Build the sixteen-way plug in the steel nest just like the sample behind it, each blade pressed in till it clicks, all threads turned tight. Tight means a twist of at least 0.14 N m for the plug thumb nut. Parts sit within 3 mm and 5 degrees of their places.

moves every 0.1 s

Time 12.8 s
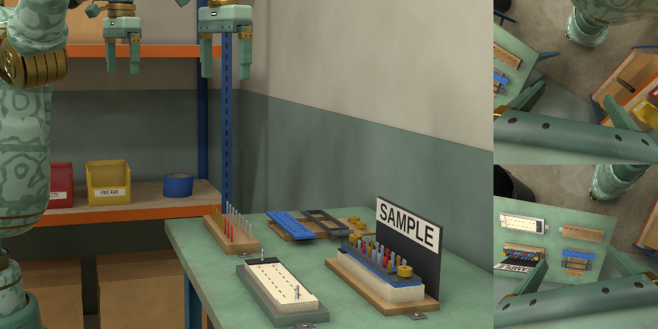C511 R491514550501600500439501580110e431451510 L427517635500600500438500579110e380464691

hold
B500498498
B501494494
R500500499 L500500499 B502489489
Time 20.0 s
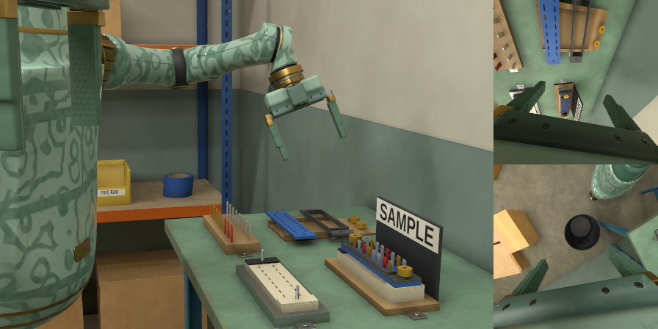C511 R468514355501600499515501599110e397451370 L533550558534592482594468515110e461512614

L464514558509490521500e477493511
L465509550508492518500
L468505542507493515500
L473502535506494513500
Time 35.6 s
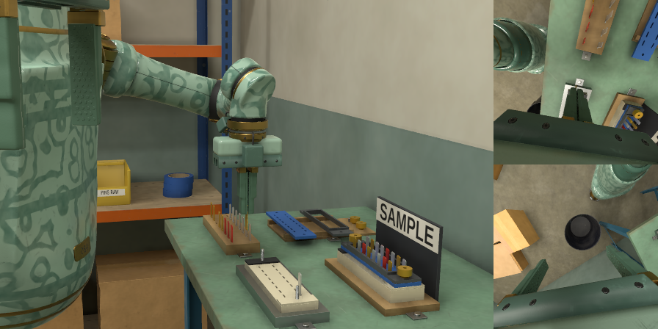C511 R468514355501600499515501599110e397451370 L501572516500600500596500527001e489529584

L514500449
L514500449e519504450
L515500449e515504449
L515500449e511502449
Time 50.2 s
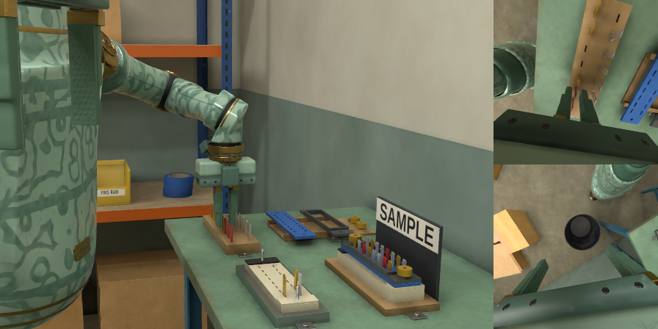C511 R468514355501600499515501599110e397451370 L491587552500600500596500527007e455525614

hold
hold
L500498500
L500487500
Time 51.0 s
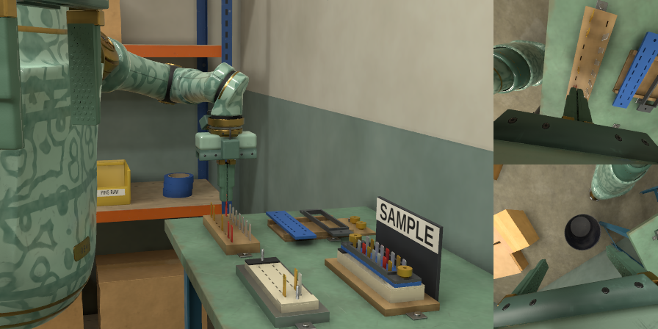C511 R468514355501600499515501599110e397451370 L491574550500600500596500527000e457521614

L508489472
L511496460
L514499453
L514499450
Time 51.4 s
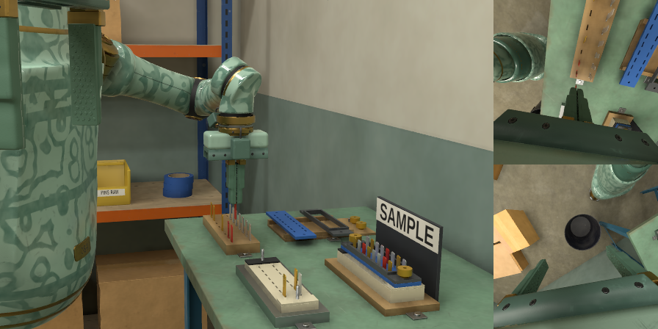C511 R468514355501600499515501599110e397451370 L497572531500600500596500527000e473529602

L514499449
L514500449e535510453
L514500448e531509451
L514500449e526505452
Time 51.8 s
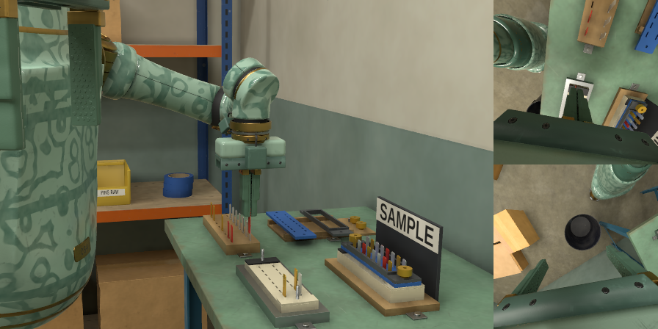C511 R468514355501600499515501599110e397451370 L503571509500600501596500527000e490532581

L514499449e521502452
L514499449e517502451
L514500449e513502451
L514502452e509503453
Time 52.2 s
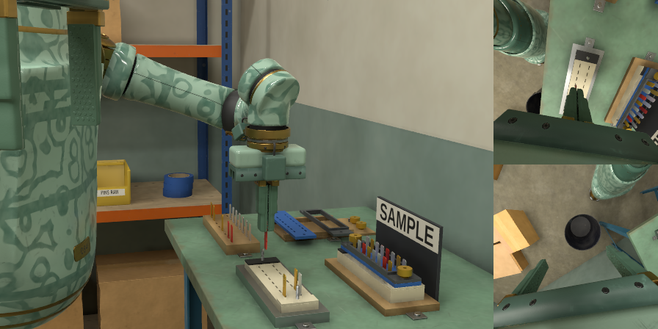C511 R468514355501600499515501599110e397451370 L508571489499600501596500527000e498532559

L513504456e504505457
L510512466e498512466
L507520477
L504522488
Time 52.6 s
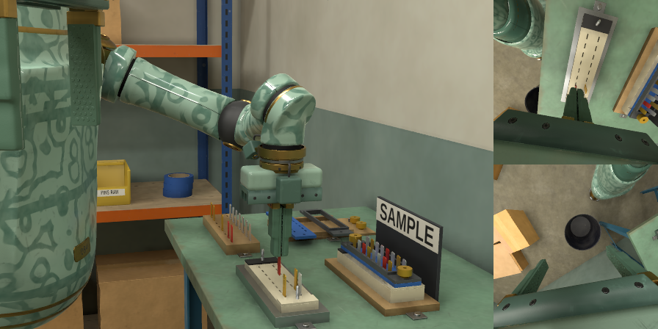C511 R468514354501600499515501599110e397451370 L513577473499600501596500527000e498536543

L501519496
L500512500
hold
hold
hold
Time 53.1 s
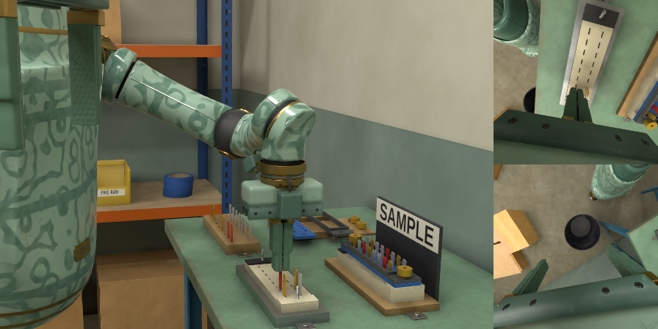C511 R468514354501600499515501599110e397451370 L513582473500600500596500527000e496540542

hold
L500501500
L500503500
L500504500
L500503501
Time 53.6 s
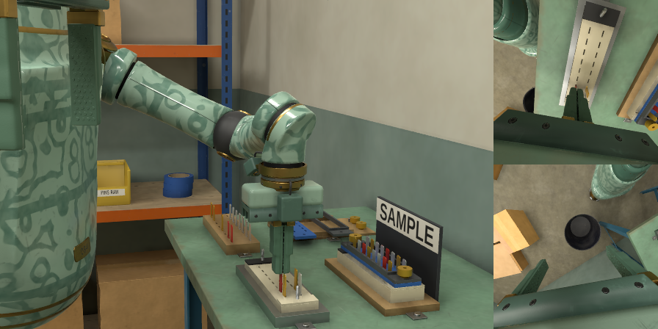C511 R468514354501600499515501599110e397451370 L513583473500600500596500527000e496541542

hold
hold
hold
L500504500
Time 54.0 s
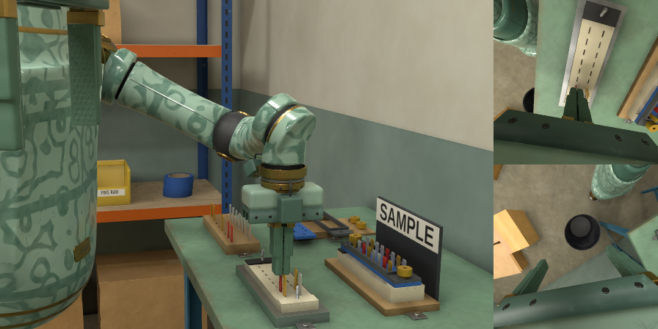C511 R468514354501600499515501599110e397451370 L513583473500600500596500527000e496541542

L500508500
L499511500
L500511500
L500509500
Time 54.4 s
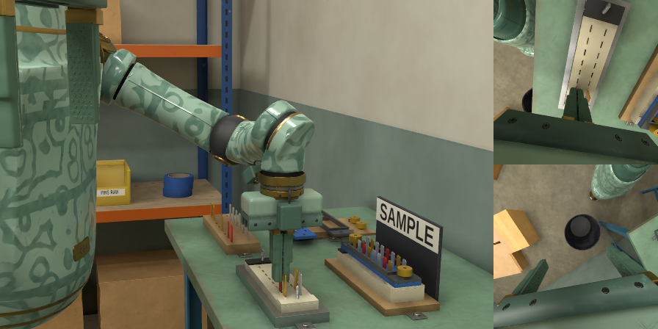C511 R467514355501600499515501599110e397451370 L513586473500600500596500527001e495543542

hold
L500506501
L500502501500500500515
hold
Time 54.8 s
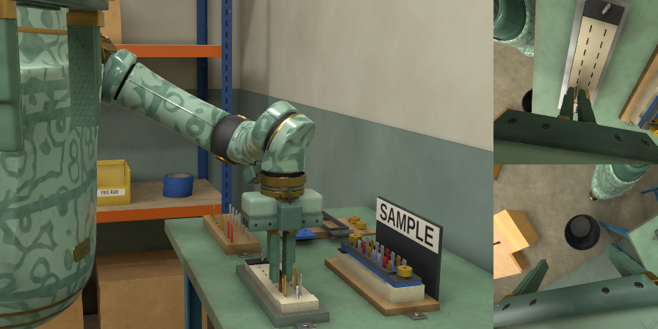C511 R468514354500600499515501599110e397451370 L513586473500600500596500527016e495543542

hold
L499499500
L499497500
L499488500
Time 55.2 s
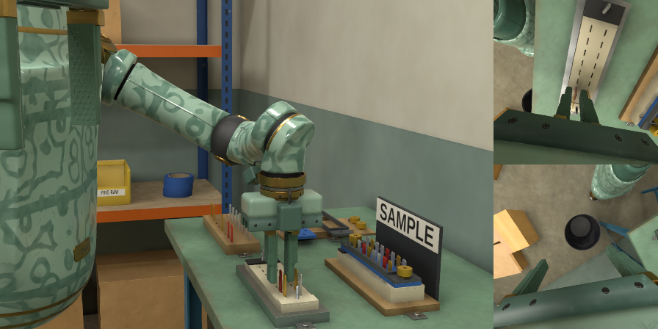C511 R468514354501600499515501599110e397451370 L513586473500600500596500527016e495543542

L499479503e506489503
L497480513
L495486524
L493492537
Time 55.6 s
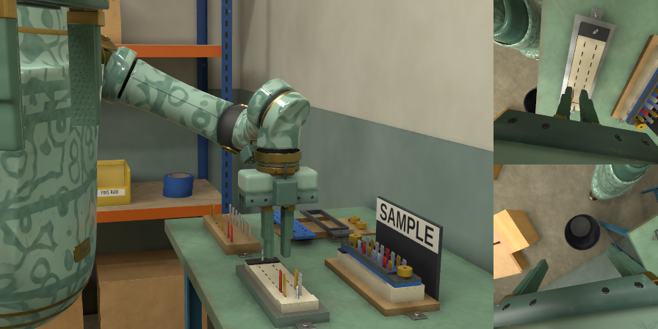C511 R468514354501600499515501599110e397451370 L512578480501600500596499527016e497539548

L490497547
L489500552e488501550
L489501553e484502549
L489500554e481500550
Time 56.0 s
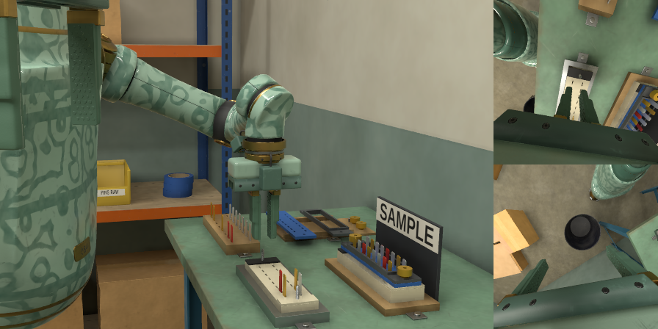C511 R468514355501600499515500599110e397451370 L508578502501600499596499527016e492538569

L489500554e477497549
L489501553e473495548
L489501553e470494546
L489500553e466492545
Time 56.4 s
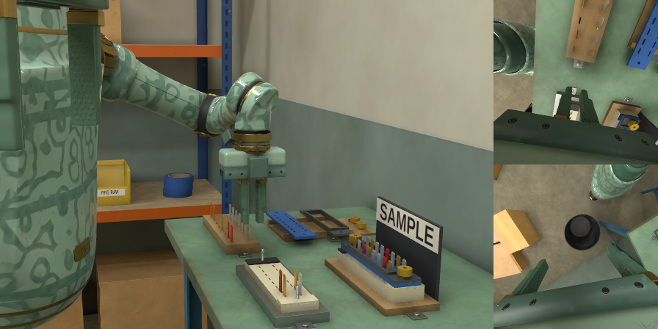C511 R468514355501600499515500599110e397451370 L504578523501600499596499527016e481537591

L489500553
L489500553
L489500553
L489500553
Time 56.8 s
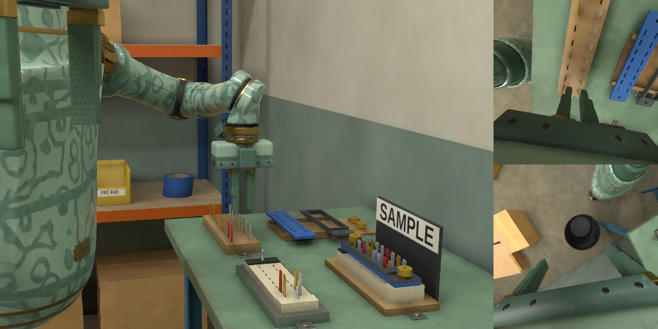C511 R468514355501600499515500599110e397451370 L499578549500600500596500527016e463530609

L489500553
L490499551
L491499549
L492501544
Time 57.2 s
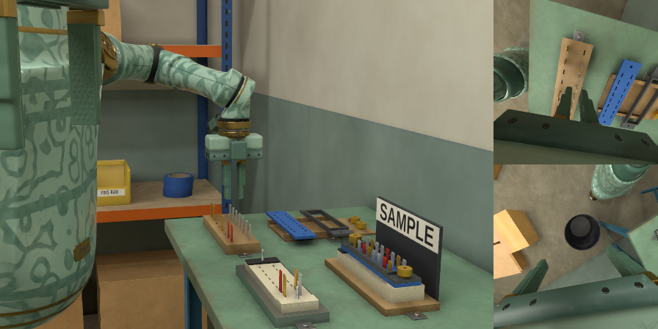C511 R468514355501600499515501599110e397451370 L495578568500600500596500527016e445510620

L493504535
L495513521
L498521511
L499520504
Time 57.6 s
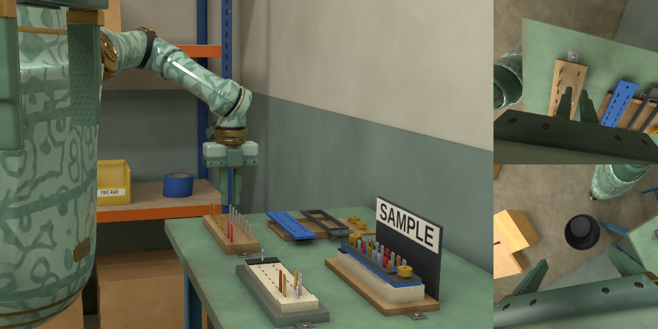C511 R468514355501600499515501599110e397451370 L493585579500600500596500527016e440501621

L500514501
L499508500
hold
hold
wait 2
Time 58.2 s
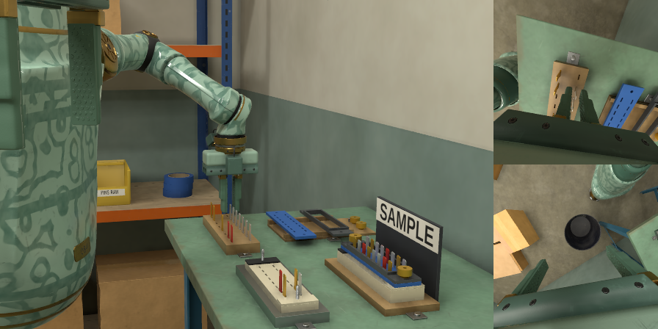C511 R468514355501600499515501599110e397451370 L493588579500600500596500527016e441503621

L500499500500500500484
hold
hold
hold
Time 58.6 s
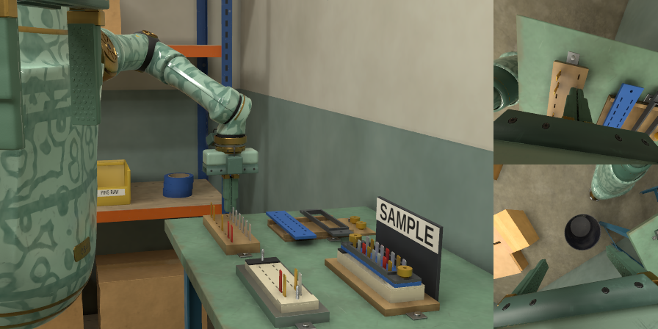C511 R468514355501600499515501599110e397451370 L493588579500600500596500527001e441503621

L500498500
L500487500
L500475499
L500469497
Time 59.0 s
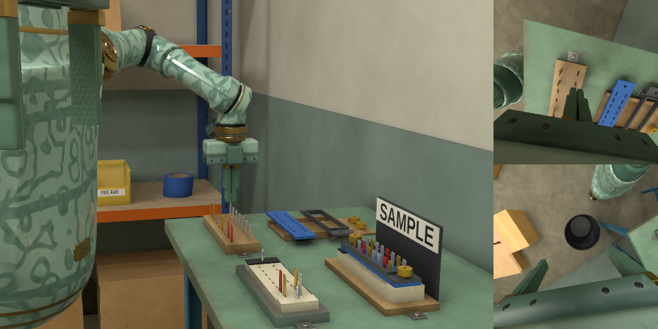C511 R468514355501600499515501599110e397451370 L493582579500600500596500527001e440500621

L500468495
L503477485
L507487473
L510496461
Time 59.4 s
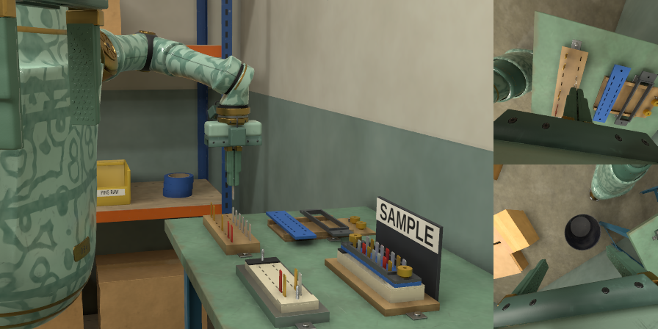C511 R467514355501600499515501599110e397451370 L494572572500600500596500527001e442503621

L511500453
L513501449
L513500449
L513500449
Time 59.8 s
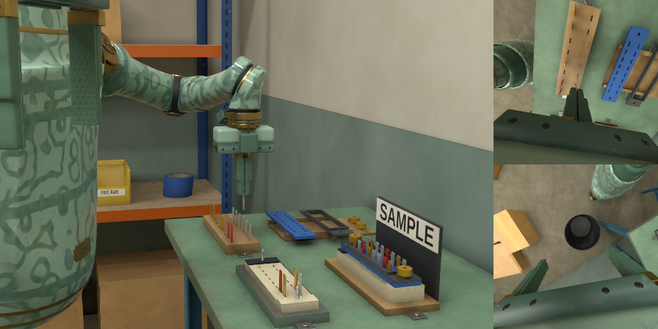C511 R468514355501600499515501599110e397451370 L500572548500600500596500527000e460528611

L513500449
L513500450
L512499449
L512499450
